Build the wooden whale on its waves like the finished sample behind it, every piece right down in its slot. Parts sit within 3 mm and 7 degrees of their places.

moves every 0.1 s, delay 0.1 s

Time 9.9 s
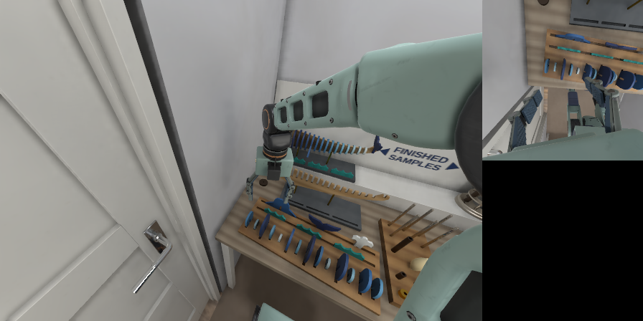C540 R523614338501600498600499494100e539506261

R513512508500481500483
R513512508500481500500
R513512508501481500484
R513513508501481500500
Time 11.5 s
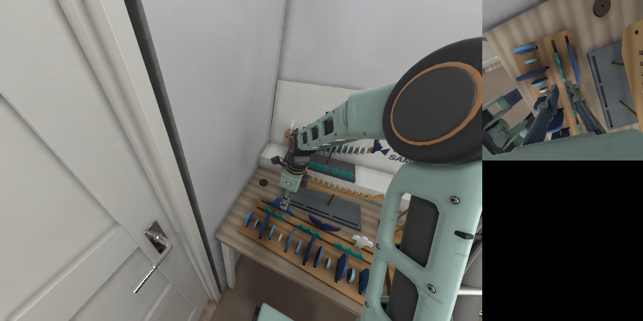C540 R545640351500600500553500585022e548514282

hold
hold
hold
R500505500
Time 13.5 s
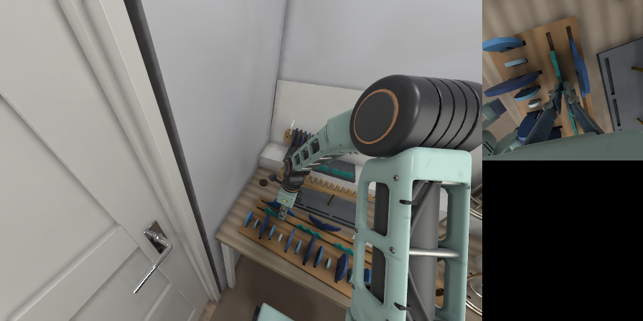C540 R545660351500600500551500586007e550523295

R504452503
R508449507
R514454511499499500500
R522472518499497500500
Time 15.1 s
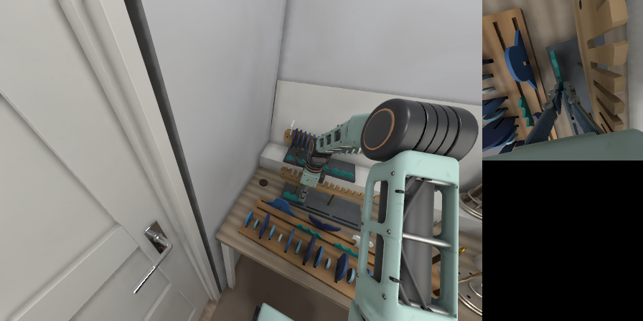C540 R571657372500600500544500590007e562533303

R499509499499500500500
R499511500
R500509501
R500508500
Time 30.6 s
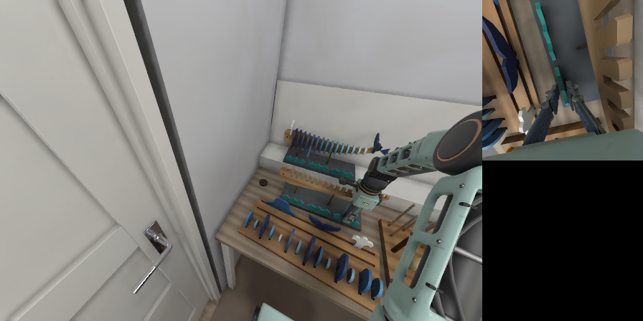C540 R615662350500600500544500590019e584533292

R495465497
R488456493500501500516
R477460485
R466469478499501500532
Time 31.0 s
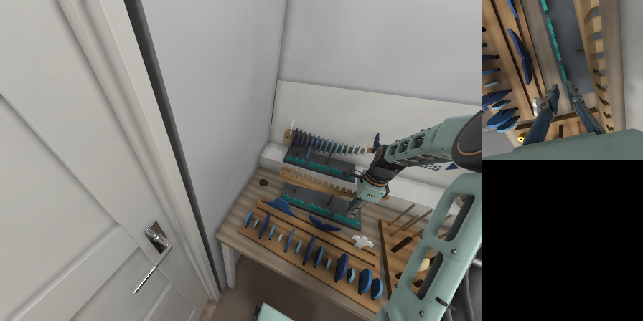C540 R611647347500600501545499589022e579525286

R460480473499502500500
R456487471500502501529
R455494470500502501500
R455498471499502500526
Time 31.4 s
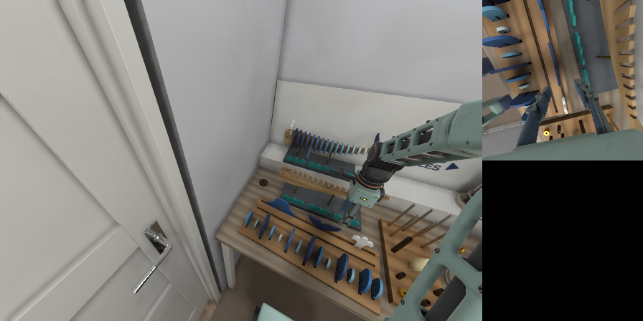C540 R594639336500600501547499588064e567514274

R454501471499502500500
R455502471499502501526
R456504471499502501500
R461505474499502501516
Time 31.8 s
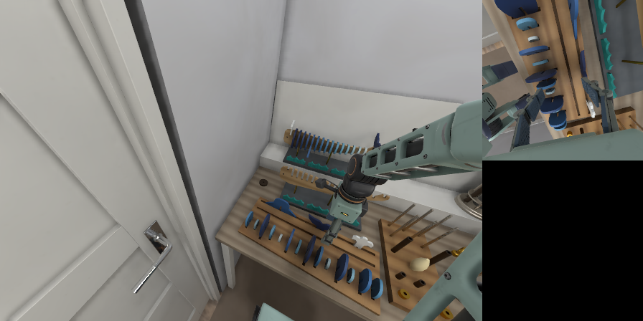C540 R574639323501600501550499587096e557508264

R472504481
R484502489
R493501496
hold
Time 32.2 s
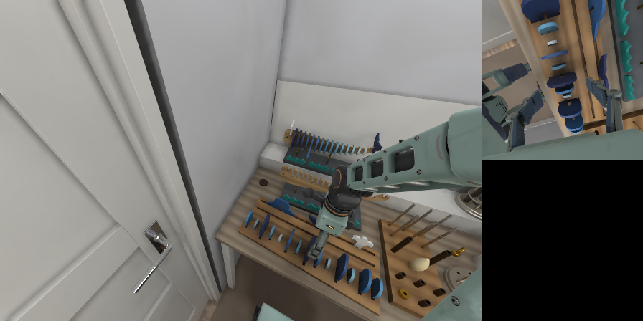C540 R564640316500600500551500586106e551505258

hold
hold
R500508501
R500518501
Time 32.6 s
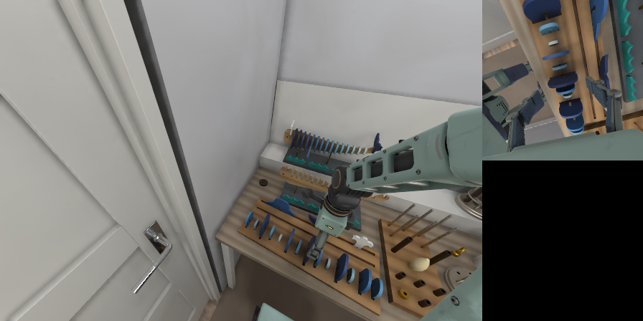C540 R564641316500600500551500586106e551505258

R500531500
R500540500
R500537500
R499525501501500500479
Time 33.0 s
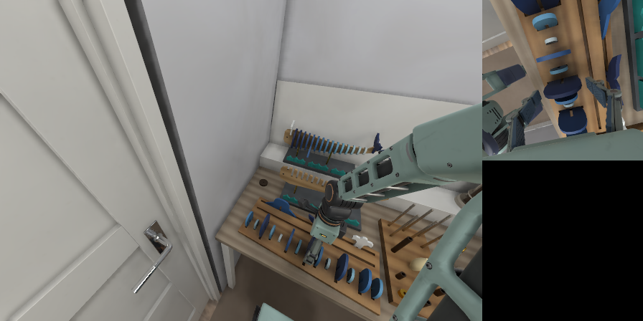C540 R563655316500600499551501586106e556509269

R499512500
R500505500
hold
hold
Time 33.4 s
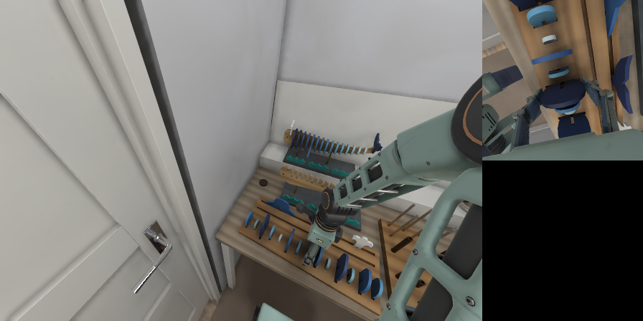C540 R563660316500600500551500586091e558512275

R500500500
R500498500500500500492
R500492500
R500484502
R500474510
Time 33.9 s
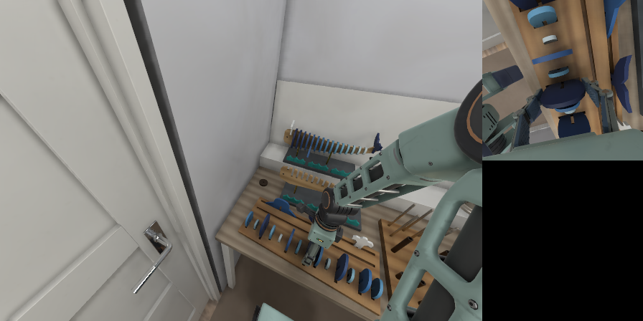C540 R563659316500600500551500586090e558511274

R500468520
R499467530499499500500
R499469538
R499472543500499500500
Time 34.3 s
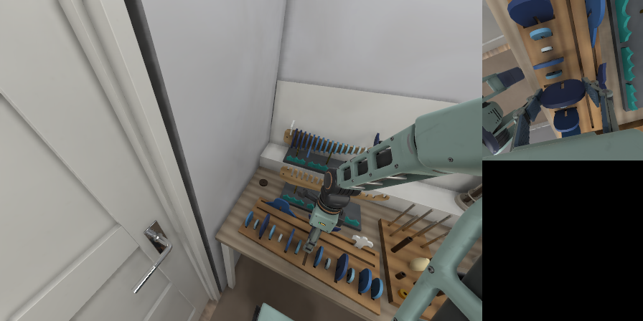C540 R563646324500600500551500586090e555509268

R499473545
R499474545501498500500
R499475546
R499477546500499500500
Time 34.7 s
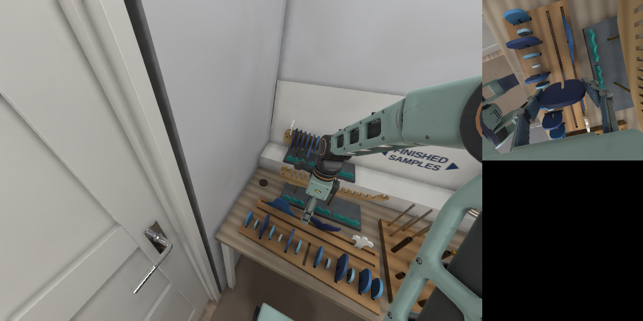C540 R562634343500600500549500587090e556511273

R499477547500499500500
R499478547501498500500
R499477547
R499478548501499500500
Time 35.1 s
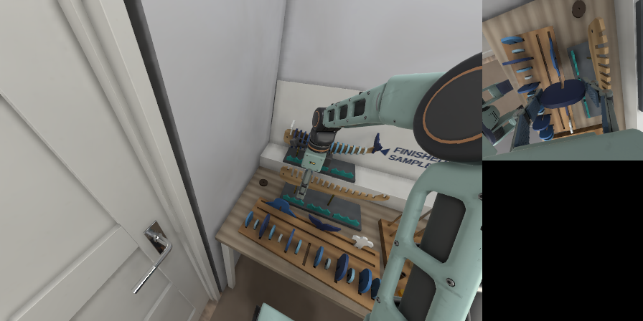C540 R562624363500600499547501588090e557516283

R499481548501498500500
R499484547
R499488543501499500500
R499496531501499500500
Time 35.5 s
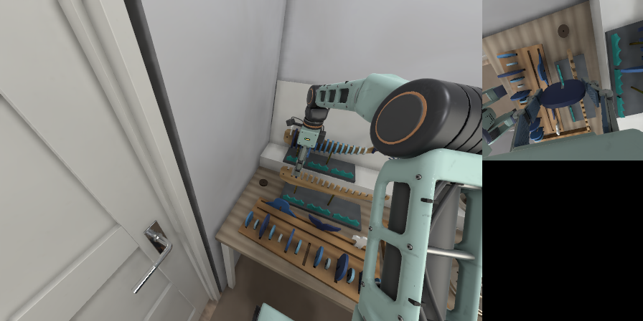C540 R561615383500600499545501589090e558526297

R500502518
R501503507
hold
hold
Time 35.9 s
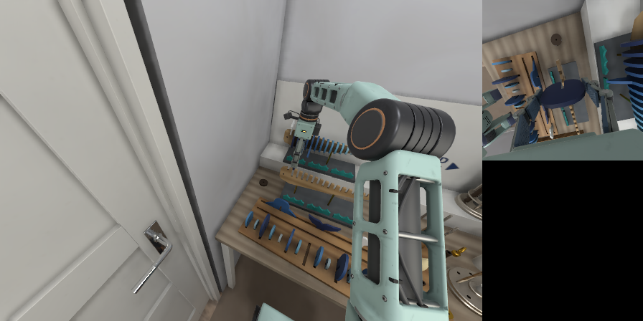C540 R561615392500600500545501590090e558534305

hold
R499505500
R498511500501500500500
R498517500
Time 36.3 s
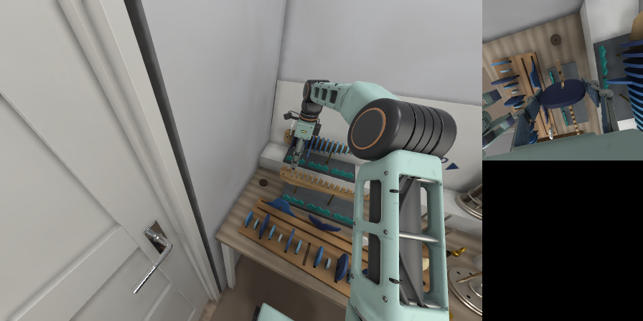C540 R561616392500600500545500589090e558534305

R499519500
R500520500
R500520500
R500520500
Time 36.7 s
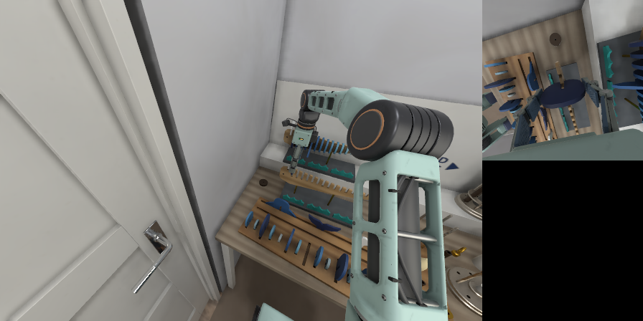C540 R560624392500600501545499590090e558534305

R500520500
R500520500e497504504
R500520500
R500521500
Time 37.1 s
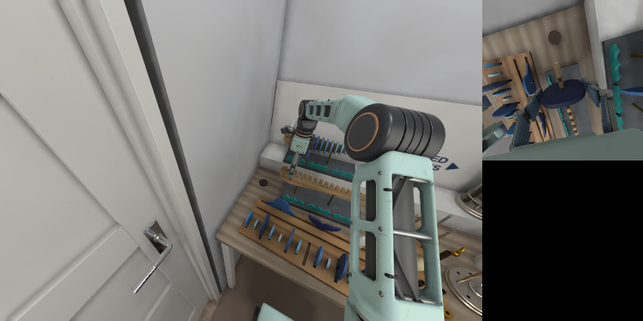C540 R560632392500600501545499589090e558537307

R500519500
R500517500
R500515501
R500509500
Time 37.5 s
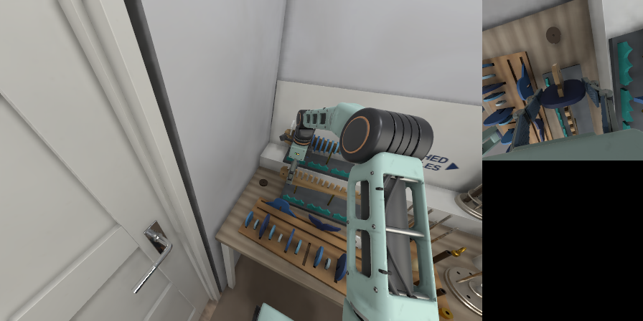C540 R560641392500600501545499590090e558539309

hold
hold
R500501500500500500512
hold
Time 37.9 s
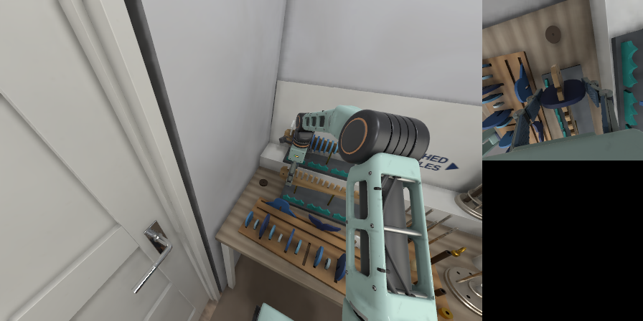C540 R560643392500600501545499590090e558540310

hold
hold
R500495500
R500489500
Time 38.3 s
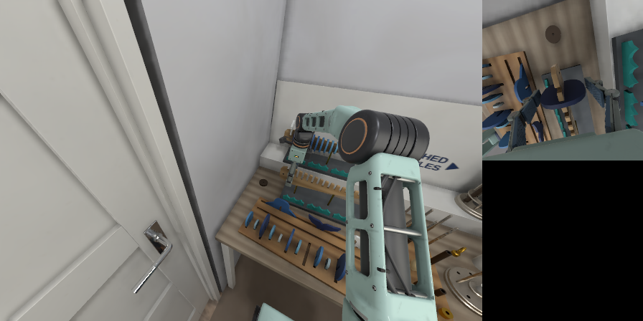C540 R560643392500600501545499590103e558540310

R499477499
R497464496
R493457489
R486460479
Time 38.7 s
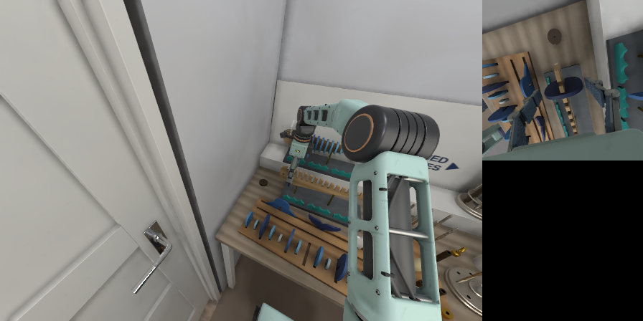C540 R560634391500600501544499590103e558536306

R479472470499501500500
R474487463499502500500
R472501459499502500500
R471510458499502500500
